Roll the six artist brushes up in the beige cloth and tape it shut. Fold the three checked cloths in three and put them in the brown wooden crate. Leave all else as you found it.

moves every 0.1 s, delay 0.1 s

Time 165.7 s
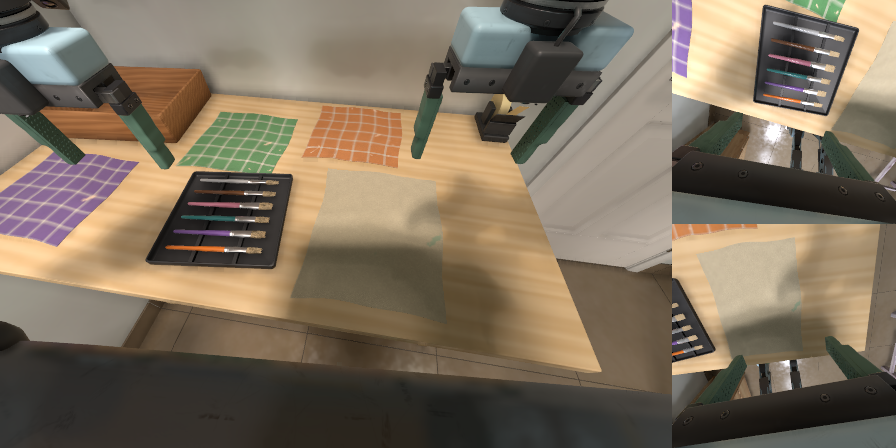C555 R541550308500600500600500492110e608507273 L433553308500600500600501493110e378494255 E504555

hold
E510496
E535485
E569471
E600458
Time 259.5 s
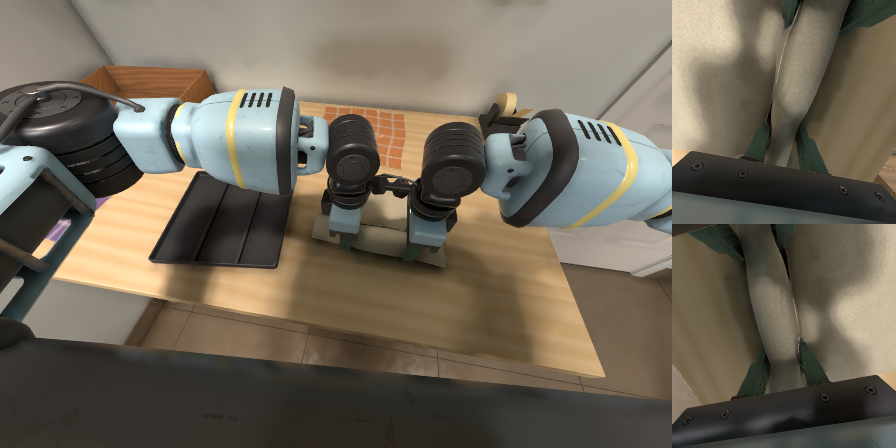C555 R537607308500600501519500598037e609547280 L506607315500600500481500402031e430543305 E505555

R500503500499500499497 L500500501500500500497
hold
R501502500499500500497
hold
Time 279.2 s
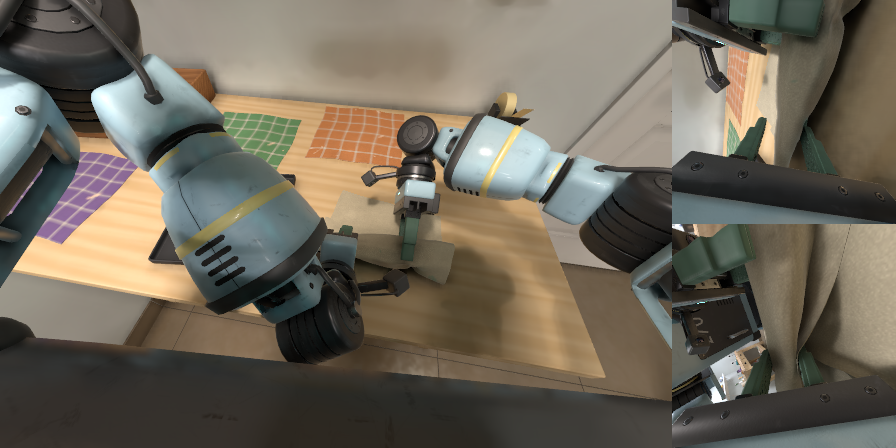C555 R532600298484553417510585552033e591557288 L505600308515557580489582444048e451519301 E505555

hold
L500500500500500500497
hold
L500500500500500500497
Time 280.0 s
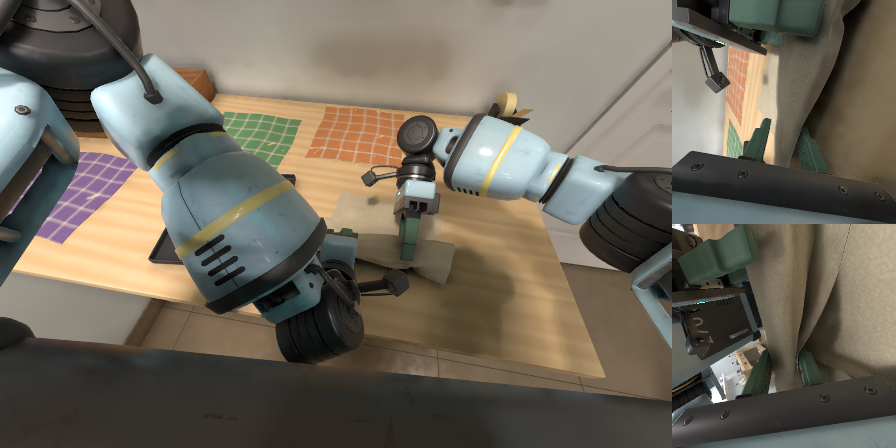C555 R532600298484553417510585552033e591557288 L505600308515557580489582444036e451519301 E505555

hold
L500500500500500500497
hold
L500500500500500500497
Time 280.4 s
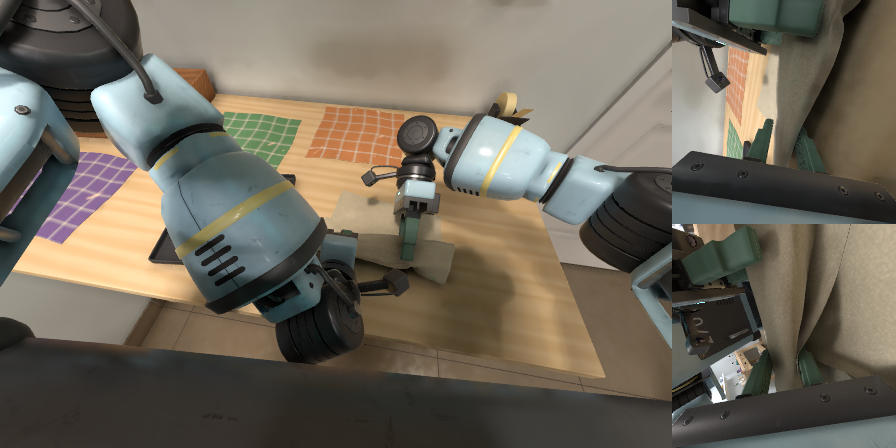C555 R532600298484553417510585552033e591557288 L505600308515557580489582444030e451519301 E505555

hold
L500500500500500500497
hold
L500500500500500500497
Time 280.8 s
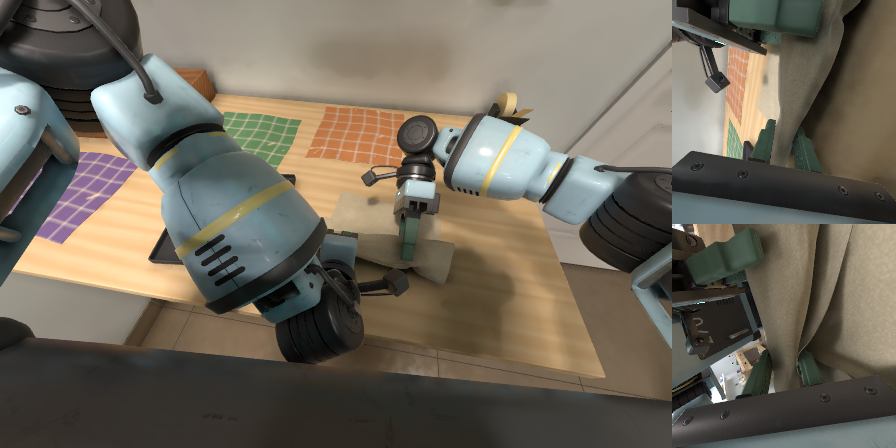C555 R532600298484553417510585552033e591557288 L505600308515557580489582444024e451519301 E505555

hold
L500500500500500500497
hold
L500500500500500500497
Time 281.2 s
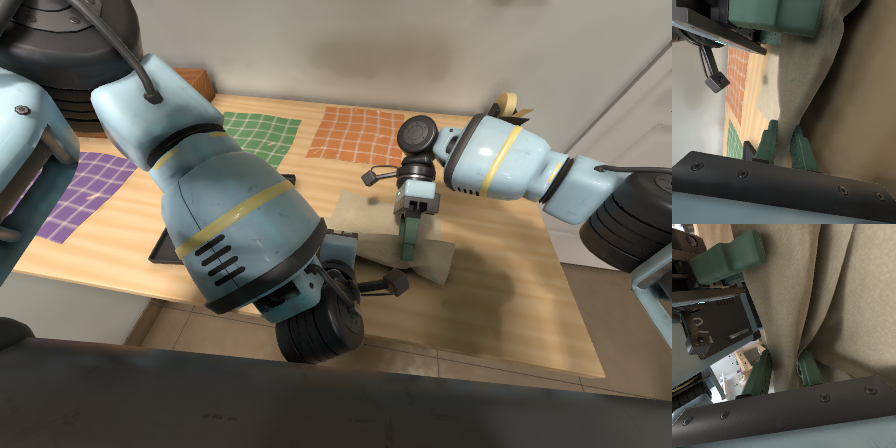C555 R532600298484553417510585552033e591557288 L505600308515557580489582444019e451519301 E505555

hold
L500500500500500500497
hold
R500500500500500500497 L500500500500500500497
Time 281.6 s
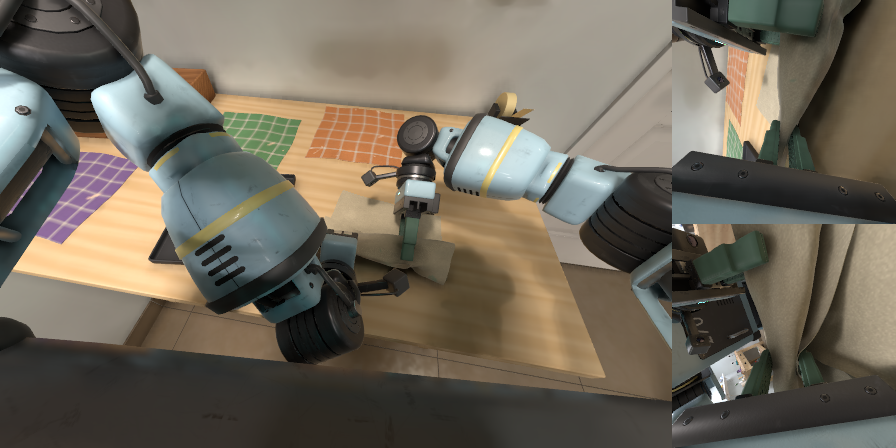C555 R532600298484553417510585552033e591557288 L505600308515558580489582443013e451519301 E505555

hold
L500500500500499500497
Le503497499
hold
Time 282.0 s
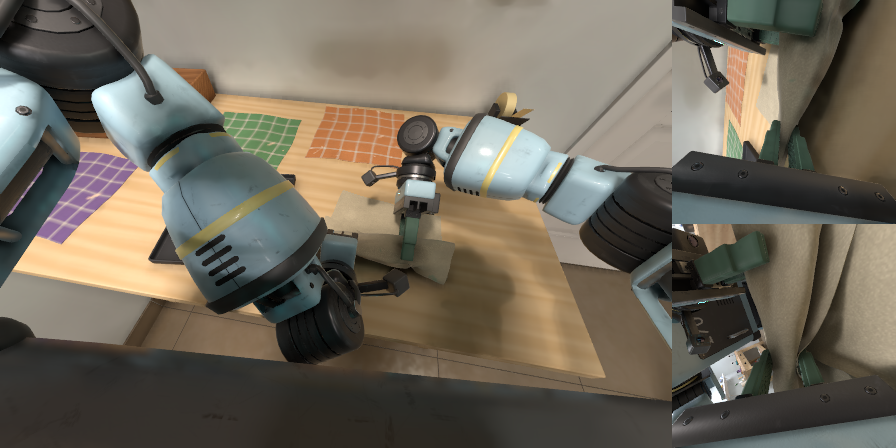C555 R532600298484553417510585552033e591557288 L505600308515558580489582443012e451519301 E505555

hold
hold
hold
hold
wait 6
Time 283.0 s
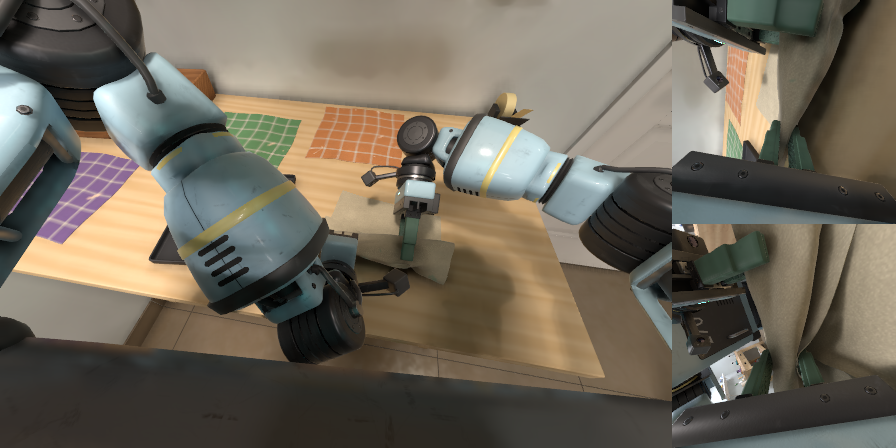C555 R532600298484553417510585552033e591557288 L505600308515558580489582443012e452518301 E505555

L500499500500500500497
hold
L500500500500500500497
L500500500500500499497
L500500500500500499497
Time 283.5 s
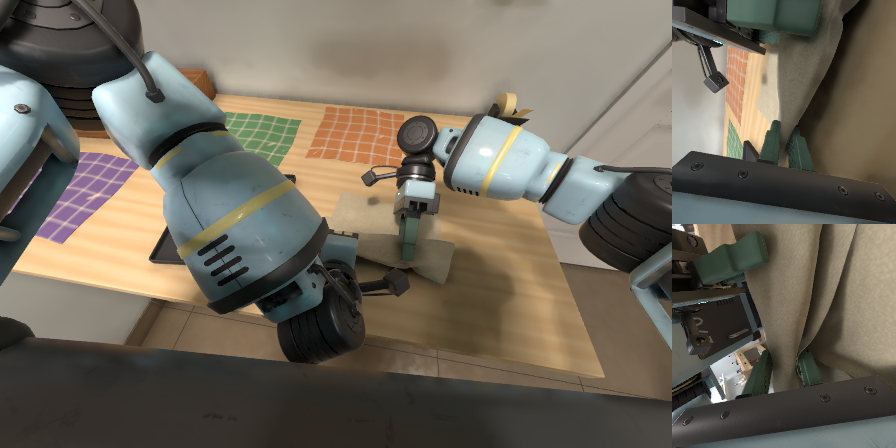C555 R532600298484553417510585552033e591557288 L505600308515558580489582443012e451518301 E505555

hold
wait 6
R500503499 L501503500
R500506499 L501507500501500500500
R500507499 L501509500
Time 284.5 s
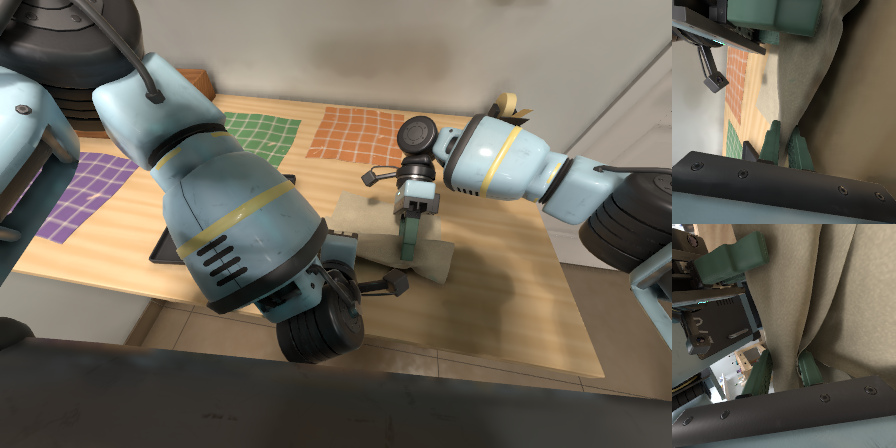C555 R532601298484553417510585552033e591558288 L505601308515558580489582443012e452520301 E505555

R500505500500500500510 L501509500500500500497
R500502502500500500509 L500506500
R500499505500500500516
R501497507501500500500 L500500500500499500497
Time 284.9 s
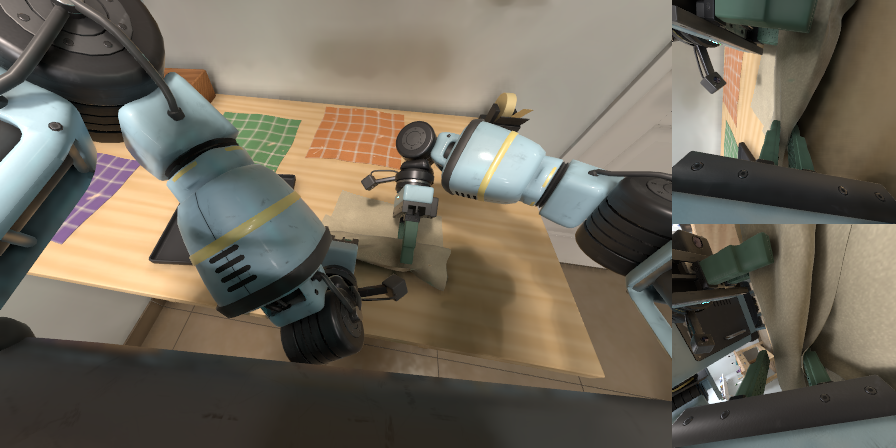C555 R532603299485553417510585552042e590558288 L505604308515558580489582444012e453522301 E505555

R502495508502500500521
R502496509505500499500
R502497510509500498512
R502495509512500498500 L500500501
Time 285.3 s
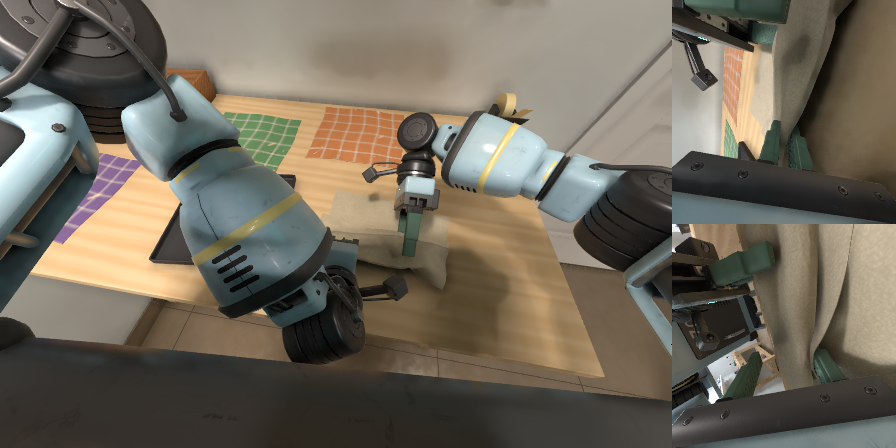C555 R533600302485557419511582556069e590555289 L505604308514558581489582443012e453522301 E505555

R502496506515500498500
R501496503517500497500
R500499500517500497504e515483496
R499500498517500497500
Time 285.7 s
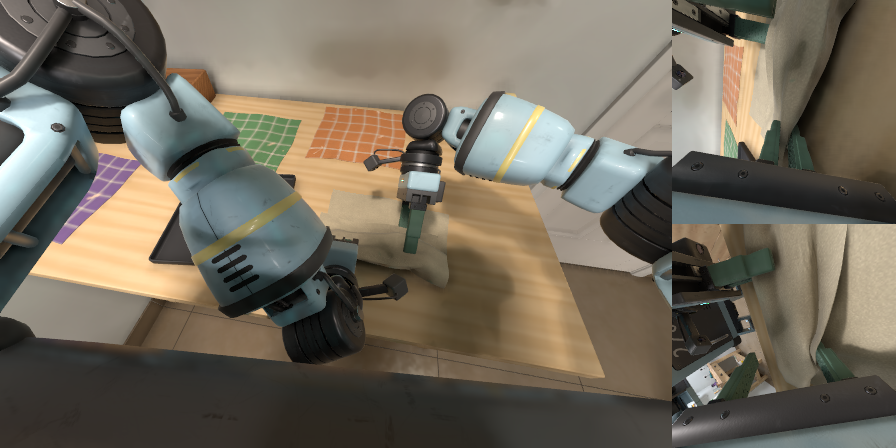C555 R533599304488575434514567573078e596549287 L505604308514558581489582443012e453522301 E505555

R500501498518500497500
R500501498518500497500
R500500498517500497503
R500500498517500497500
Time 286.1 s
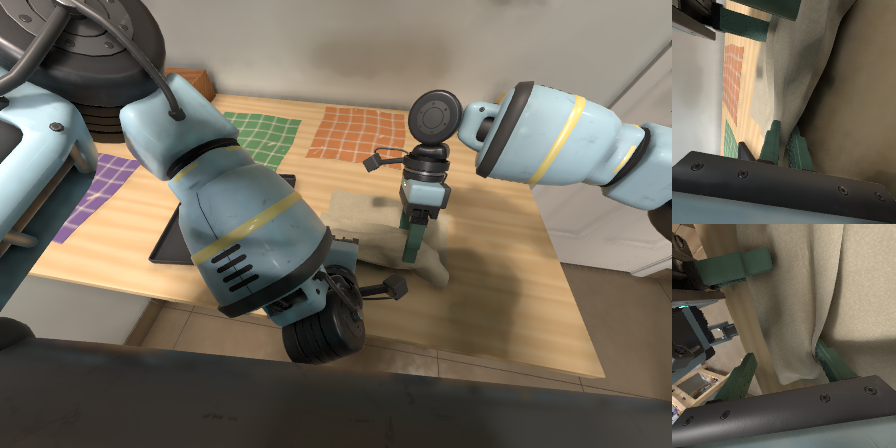C555 R533599303492590456516544588081e602544284 L505604308514558581489582443012e453522301 E505555

R500500499518500497500
R499501498517500497500
R500501498517500497503e506487496
R500500498517500497500
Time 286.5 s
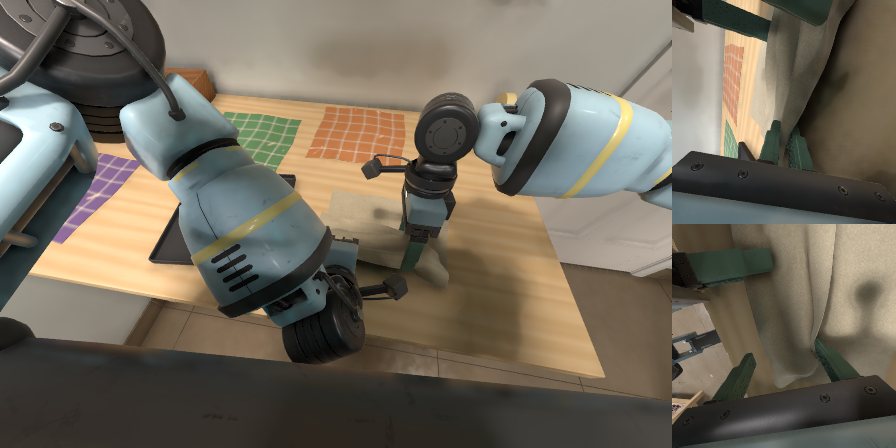C555 R533599303496598481518519597084e605539282 L505604308514558580489582443012e453522301 E505555

R500499499516500497500
R500500499510500498500
hold
hold
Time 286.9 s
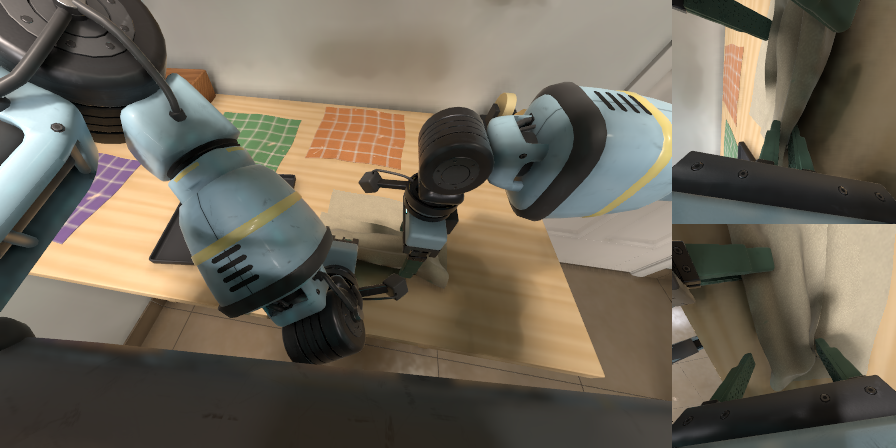C555 R533599302500600500518500598085e606537282 L505604308514558581489582443012e453522301 E505555

hold
hold
R500500501500500500503 L499499499500501499514
R501501502500500500505 L499497497500501499522
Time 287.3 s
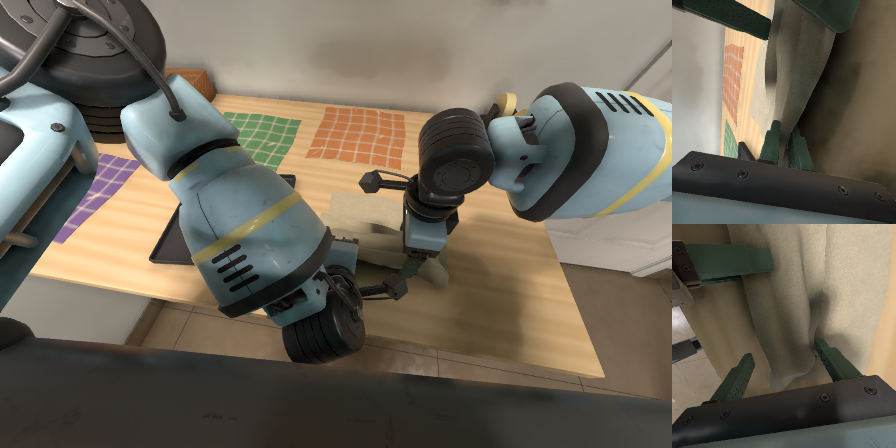C555 R533599302500600500518500598085e606537282 L505604308515557580489582444017e453522301 E505555

R501501502 L498494494499500500500
R501500502500501500503 L498493491496500501513
L498492490492500502500
R500500502 L499491492488500502510
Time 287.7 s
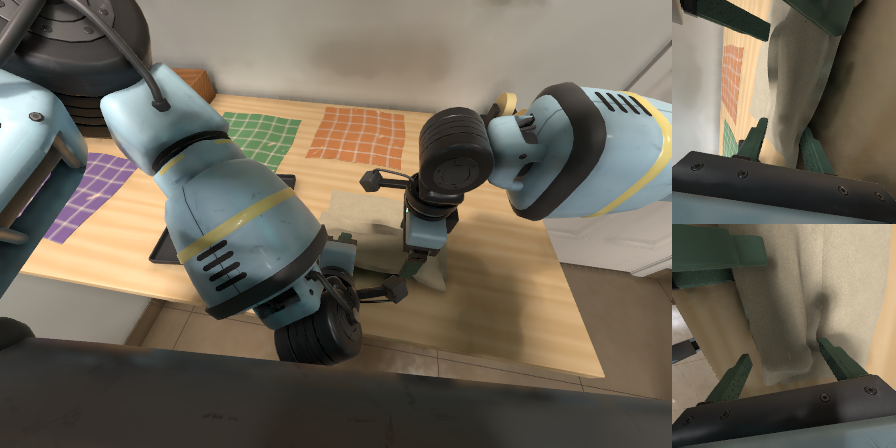C555 R533599303500600500519500598093e606537281 L504601304514562577488578439044e450519301 E505555

R501500502 L499492497486500502500e477482498
R501500502500500500505 L500495503485500503509
R501500502 L501496506484500503500
R501500503 L501496507484500502509
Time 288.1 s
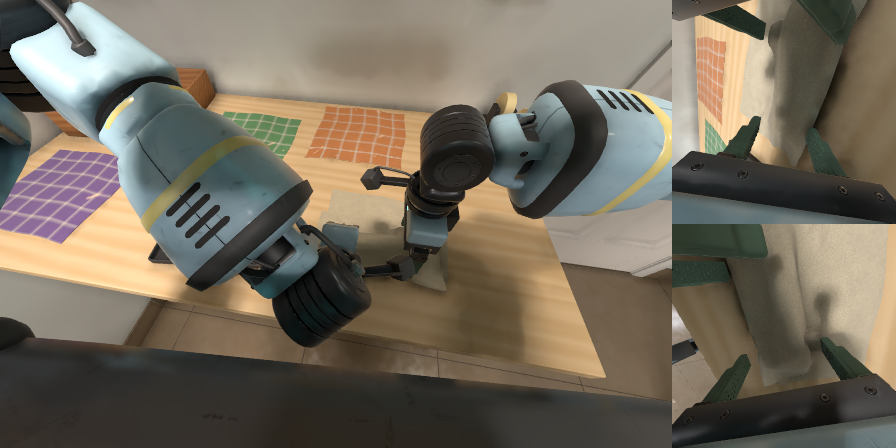C555 R533599304500600500519500598098e607537281 L504598305511578561485562423063e441513300 E505555

L500497507485501502500
R500500502500500499505 L500497507485501503510
R501500502 L501498507485500503500
R501500502 L501498506485500503509
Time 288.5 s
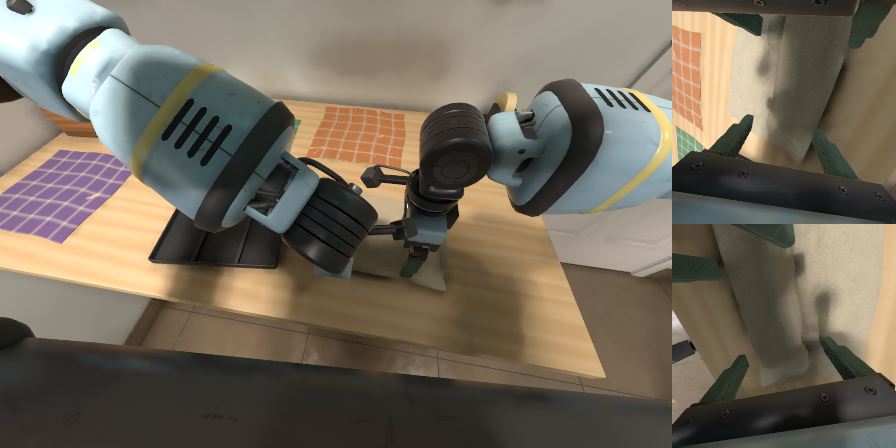C555 R534599305501600500519500598103e606537282 L505597308508591542483542411082e433512300 E505555

R501500502 L500500506485500503500e493503501
R501500502500500500505 L500501506485500503509e495506502
R501500502 L500502507485500503500e498509503
R501500502 L500502507485500502509
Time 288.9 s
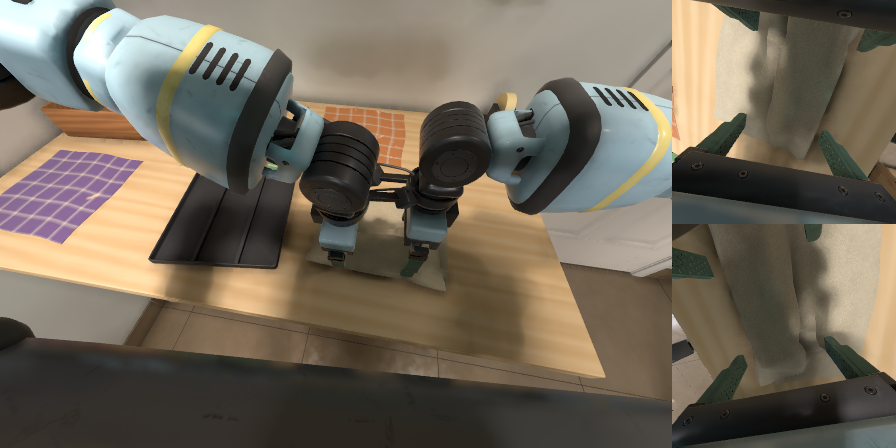C555 R534599306501600500519500598108e606537282 L505597310504598520482520404100e431515301 E505555

R500500502 L500503506485500502500
R500500502 L500504505485500502500
L500502503491501502500
hold
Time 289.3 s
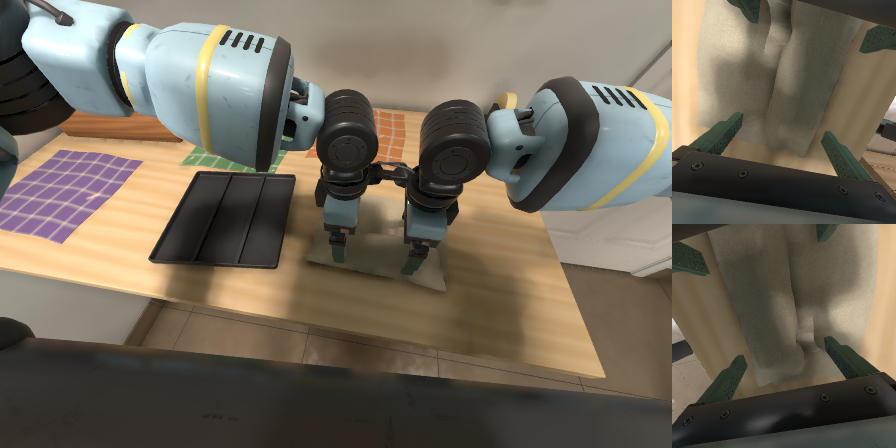C555 R534599306501600500519500598108e606537281 L505598312501600500481500402109e431521302 E505555

L501500500500500500500
hold
hold
R497505496 L499505496
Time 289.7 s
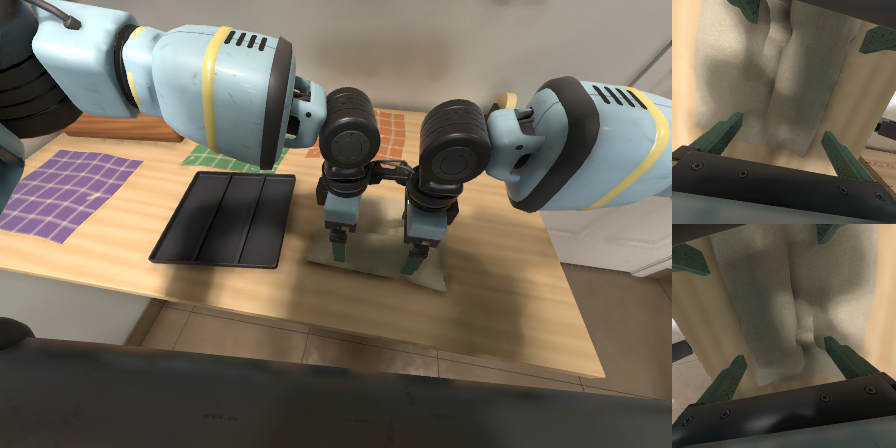C555 R534599306501600500519500598108e606537282 L505598312501600500481500402109e431521302 E505555

R494509492500500501500 L498510492
R493511491 L497512490500499501500
R494511492 L497512491
R496511495 L499511494
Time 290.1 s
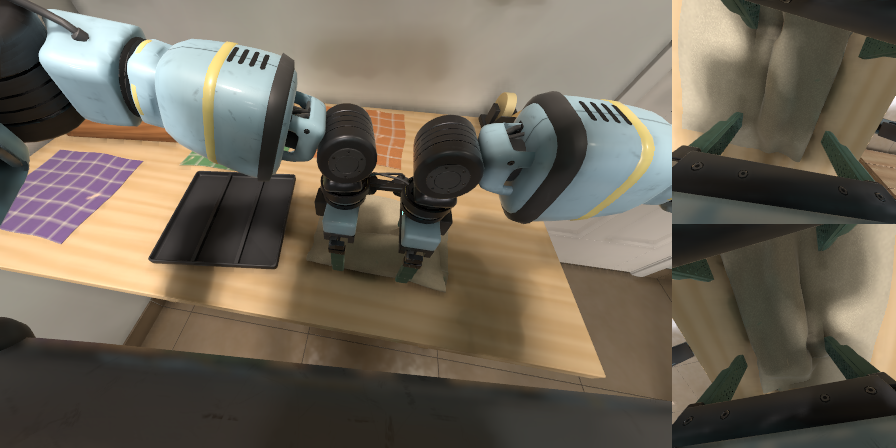C555 R532603303500600500519500598108e605540282 L504603309500600500482500402109e431522303 E505555

R498510498 L500510498e503503501
R500509500 L500510500e503500500
R500509500500500500496e500502500 L500509500500500500496e502503500
R500506498 L499506497
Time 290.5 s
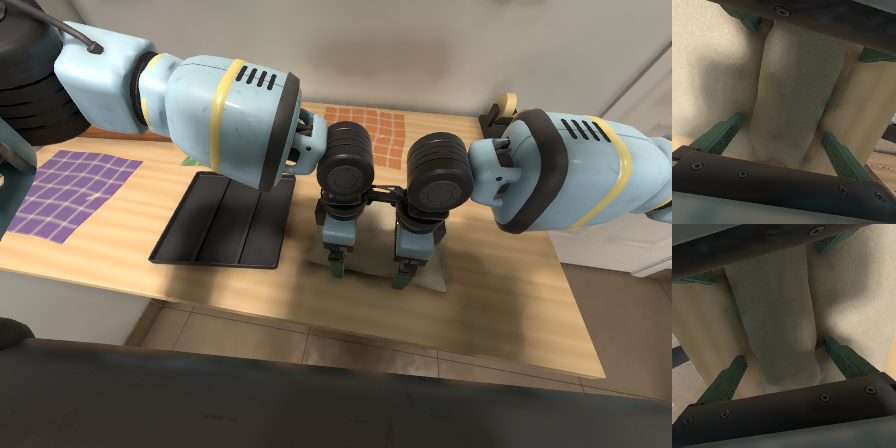C555 R531607302500600500519500598104e605541283 L504607308500600500482500402105e432524303 E505555

R499500497501500500496 L500500496501500500496
R499501494 L499501495
R499500495500500500496 L499500495500500500496
R499500495 L499500495
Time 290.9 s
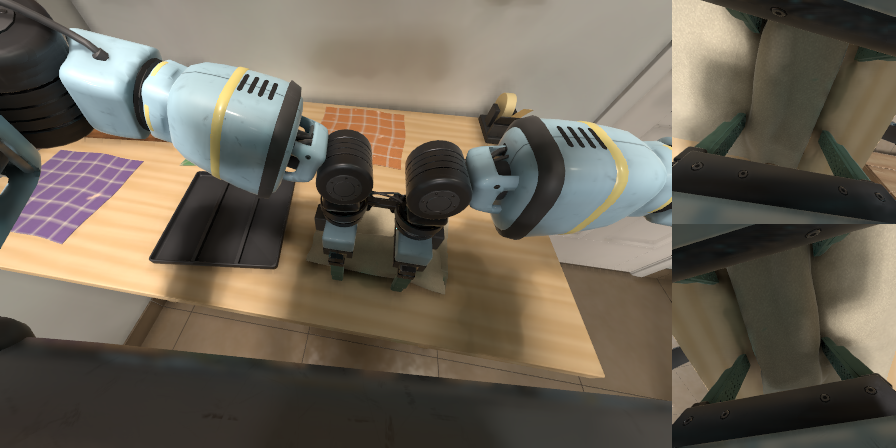C555 R531608301500600500519500598096e605542283 L503608306500600501482501402097e432524303 E505555

R499500495500500500496 L499500495500500500496
R499500495 L499500495
R500500495500500500496 L499500495500500500496
R499500495 L499500496
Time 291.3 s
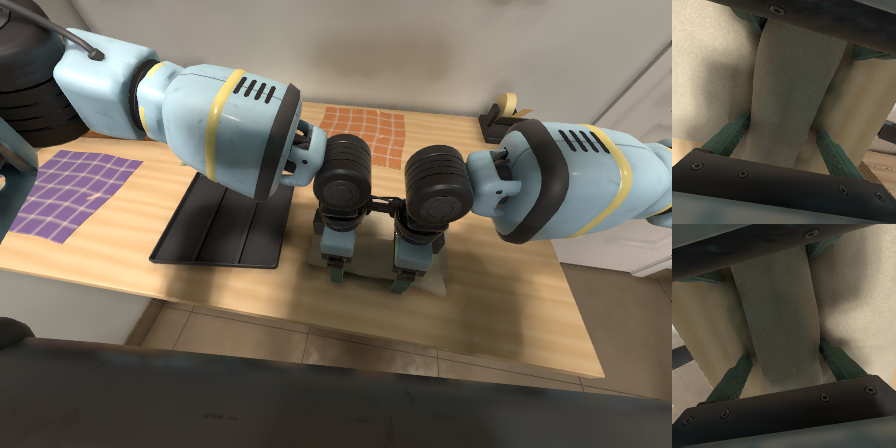C555 R530608299500600500519500598088e605542283 L503608304500600501482501402090e432524303 E505555

R499500496499500500496 L499499496500500500496
R499500496 L499500495
R499500495500500500496 L499500495500500500496
R499500494 L499500495
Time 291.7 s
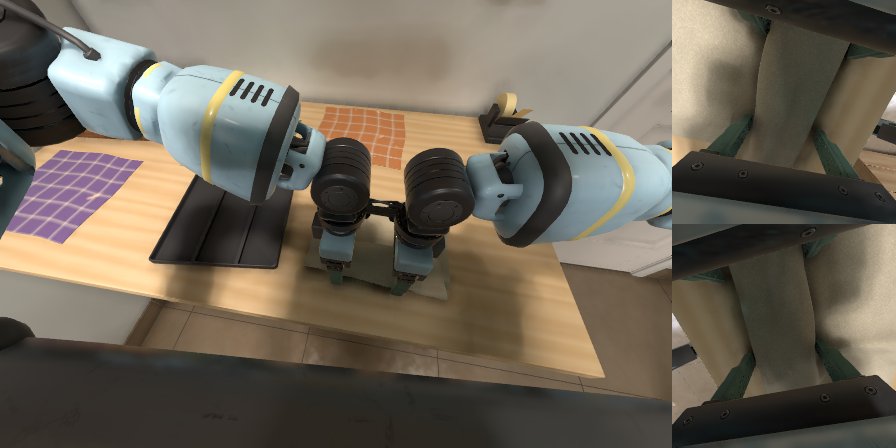C555 R530608297500600500519500598080e605542283 L503608302500600501482501402082e432523303 E505555

R499500495500499500496 L499500495500500500496
R499500496 L499500495
R499500496500500500496 L499500495500500500496
R499500495 L500500495
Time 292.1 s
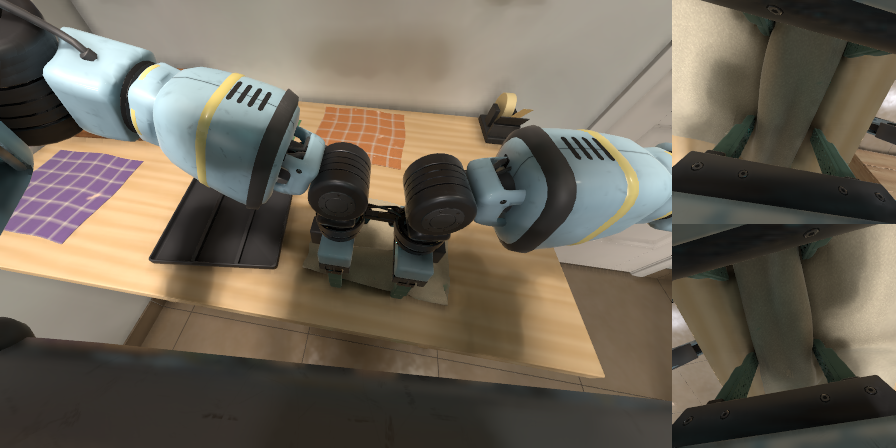C555 R530608295500600500518500598072e605542283 L502608300500600501482501402074e431523303 E505555

R499500495500500500496 L500500495499500500496
R499500495 L499500495
R499500495500500500496 L499500495500500500496
R499500495 L499500495
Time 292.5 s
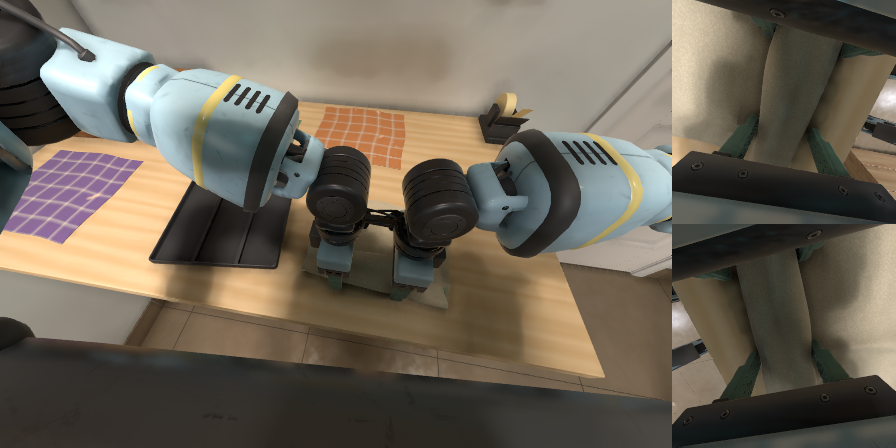C555 R529608292500600500518500598064e605542283 L502608298500600500482500402066e431523303 E505555

R500500495500500500496 L499500495500500500496
R500500495 L499500495
R499500496500500500496 L499500495500500500496e501496499
hold
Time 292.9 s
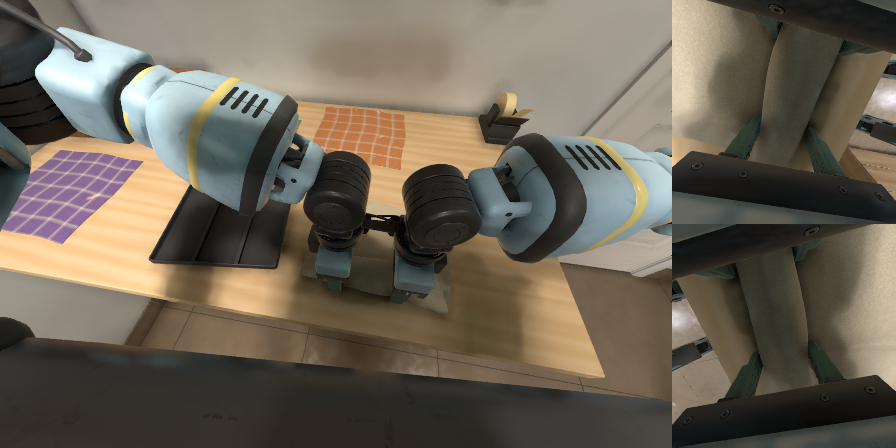C555 R529608290500600500518500598056e605542283 L501608296500600500482500402058e431522303 E505555

R500500499500500500496 L500500499500500500496
hold
R500501500500500500496 L500500500500500500496
hold
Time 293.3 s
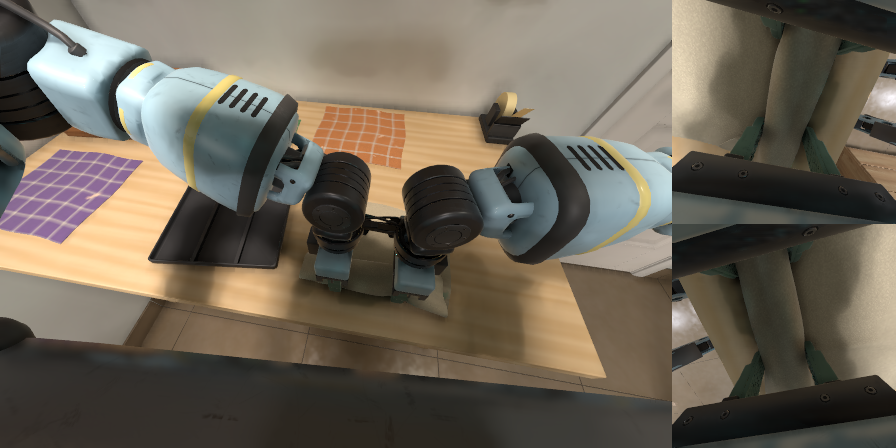C555 R529608290500600500518500598049e605542283 L501607295500600501482501402050e431521303 E505555

R500500500500500500497 L500500500500500500496
hold
hold
hold
R500500499500500500497 L500500500500500500496
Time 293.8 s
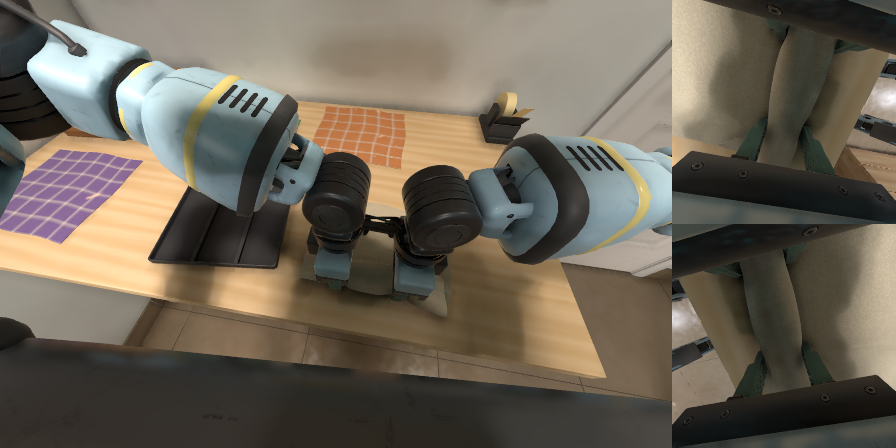C555 R529608290500600500518500598046e605542283 L501607295500600501482500402046e431521303 E505555

R499500499500500500496 L500500499
R499500498500500500496 L500500498500500500496
L500500498
R499500498500500500496 L500500498500500500496
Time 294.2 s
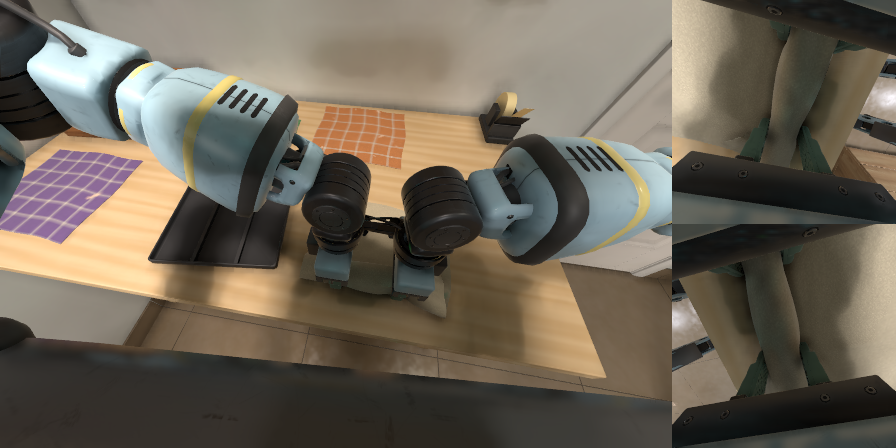C555 R529608289500600500519500598041e605542283 L501607295500600501482500402040e431521303 E505555

R499500498 L500500498
R499500497499500500496 L500500498
R499501497 L501500498
R499501498499500501506 L501500498499500500496
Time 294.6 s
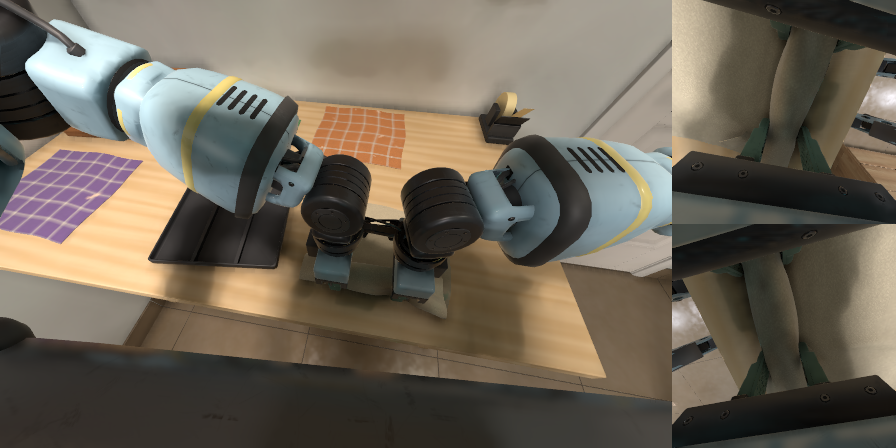C555 R529607289500600500519500598039e604542283 L501607294500600501482500402039e432521303 E505555

R499501498 L501500498
R499501499500500500500 L501500499500500499500
R499501499
L500500500500500499506
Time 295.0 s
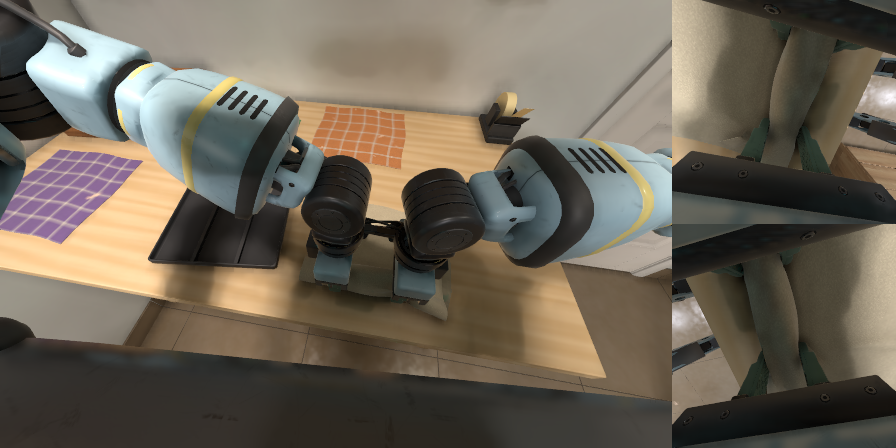C555 R529607288500600500519500598039e604542283 L501607293500600500481500402039e431521303 E505555

R499501500500500501506 L501500500
hold
L501500500500500500500
hold
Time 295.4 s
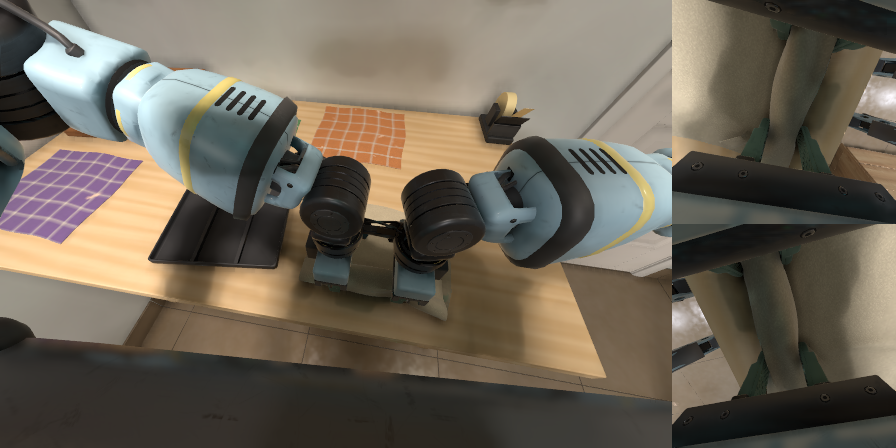C555 R529607288500600500519500598038e605542283 L501607293500600500481500402039e431521303 E505555

hold
L501500500
R499501500499500500506
Re498496501
hold
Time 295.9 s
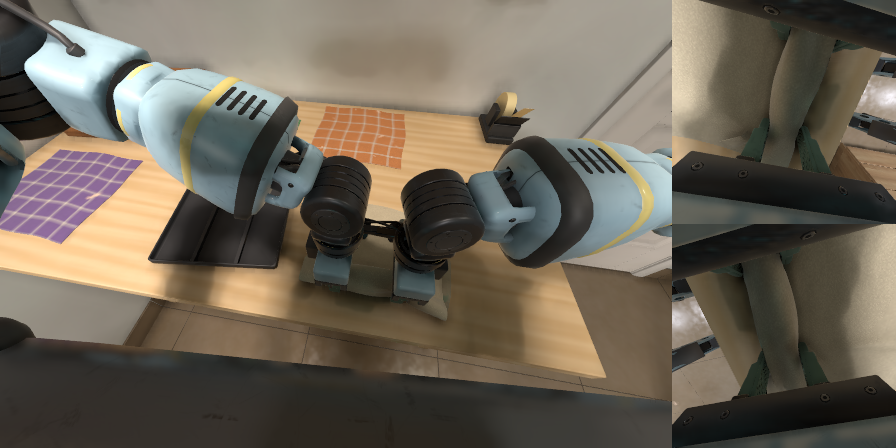C555 R529608288500600500519500598038e604541283 L501607293499600500481500402039e431521303 E505555

hold
hold
R499500500495500502500 L502498500494500500500
R499499500489500503500 L502497500489500501500
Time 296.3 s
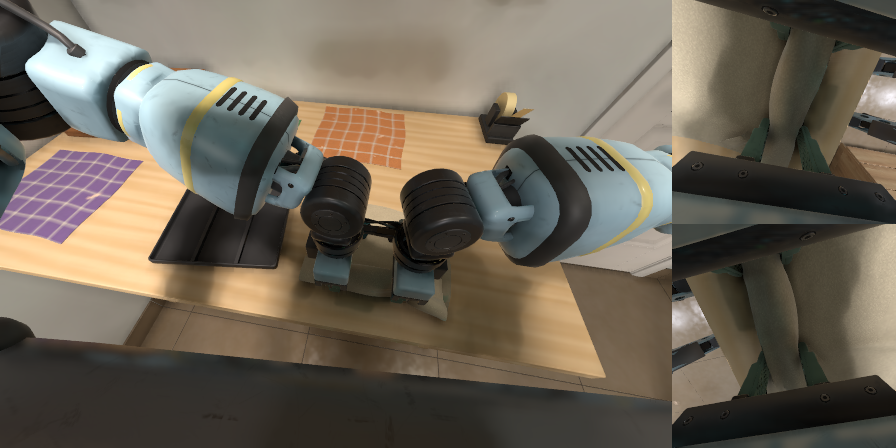C555 R529607288500600497519503598038e604541283 L501607293499600497481497402039e431522303 E505555

R499498500486500503500 L502497501486500501500
R499497501486500503500 L502497501486500502500
R499497501486500504500 L501496501486499502500
R499497500486500504500 L501496501486499502500
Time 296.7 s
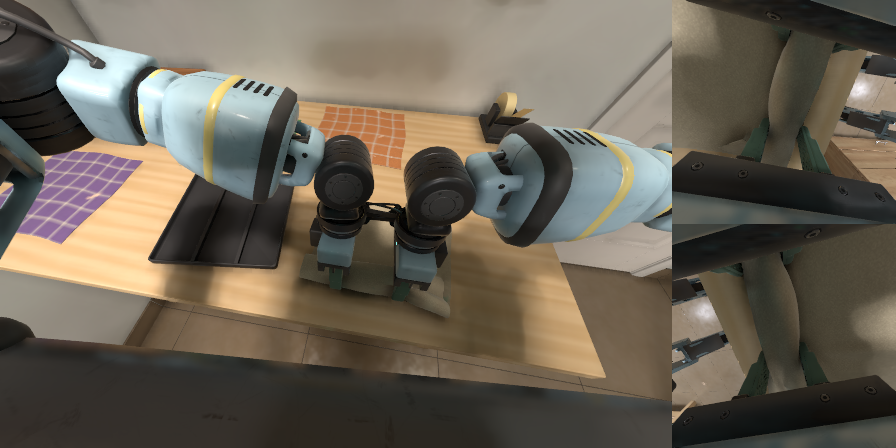C555 R529606288496597477518523596038e605544282 L501606293495597477482476405039e431528304 E505555

R499497500486500503500 L501497501486500502500e503512502
R499497501486500503500 L501497501486500502500
R499497501486500503500 L501497501486499502500
R500497501486500503500 L501498501486499502500
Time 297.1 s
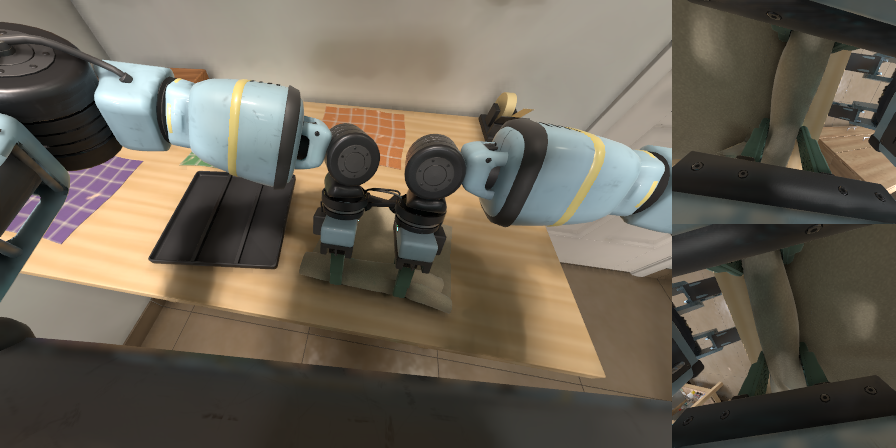C555 R529605289492590458517543589038e604547283 L501604294492590458483457412039e433533305 E505555

R499497501486500503500 L501498501486499502500
R499497501486500503500 L501498500486500503500e511513501
R499497501486500503500 L501498500486500503500
R500497501486500503500 L501498500486499502500
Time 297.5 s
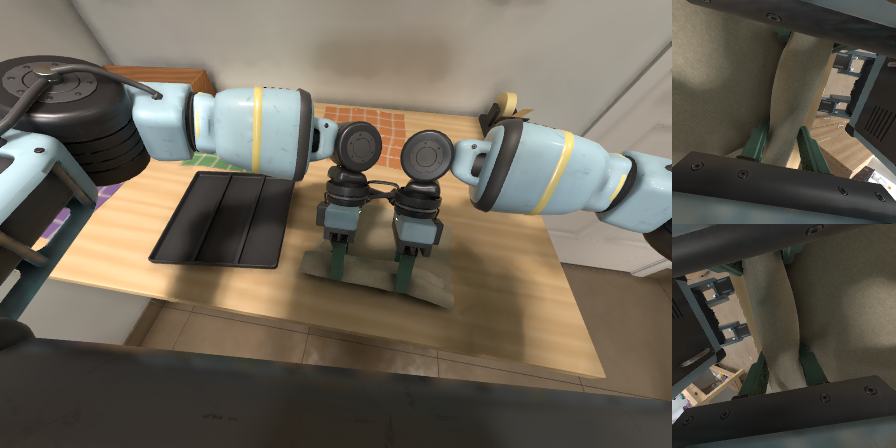C555 R529604289489580440515561578038e601551284 L502603294488579440485439422039e437539305 E505555

R499497501485500503500e492507503 L501498501486499502500
R499497501485500503500 L500498501486500502500
R500498500486500503500 L501498501486500503500
R500498501486501503506 L501498501486500503500e515513498
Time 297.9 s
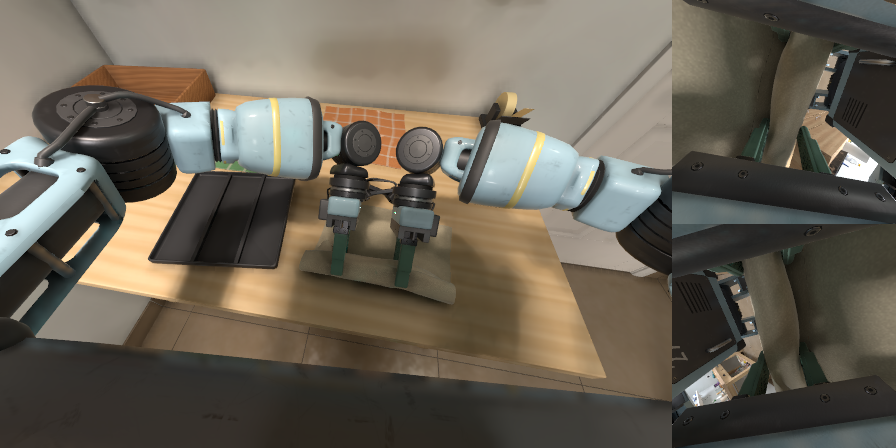C555 R529603289486565425512576564038e597555285 L502602295486565425487424437038e442546305 E505555

R500498501486501503500 L501499500486499503506
R499498501487500503500 L500500500487499502500
R499499501492500502500 L500500500492500501500
L500500500497500501506
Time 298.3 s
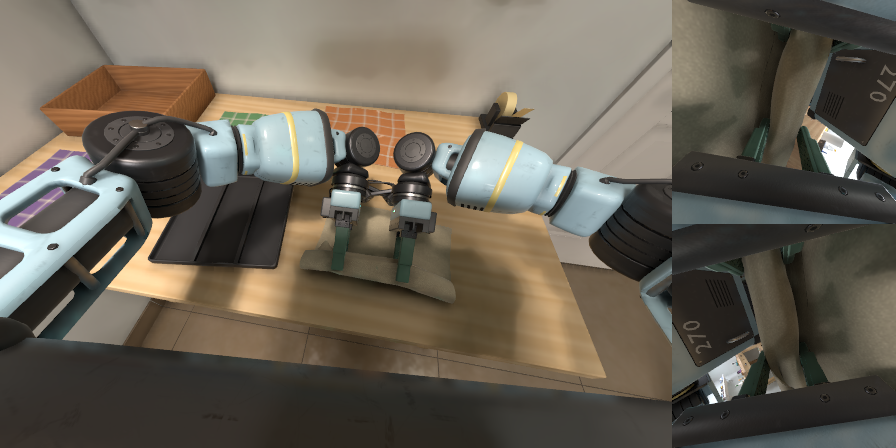C555 R529602290484550415509586550038e594560286 L502601295484550415490414451038e447551304 E505555

L501501499
hold
hold
hold
